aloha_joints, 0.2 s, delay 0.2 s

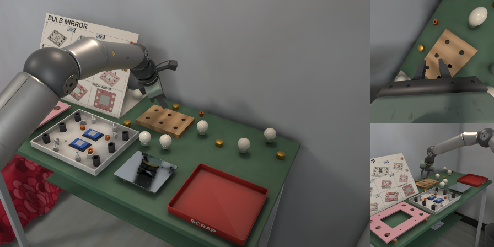R joints 7 56 19 60 -35 42 -109, 819 -6 83, 47 -12 -88, -70 -66 -28, 32. Torso joints 414. Base. Camera -29 -535 702, 72 37 -58, 48 -88 3
[0.128, 0.977, 0.330, 1.040, -0.605, 0.729, -1.899, 0.29, 0.414, 0.000, 0.000, 0.000]

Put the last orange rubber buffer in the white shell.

[0.209, 1.195, 0.404, 0.711, -0.752, 0.619, -2.465, 0.29, 0.414, 0.000, 0.000, 0.000]
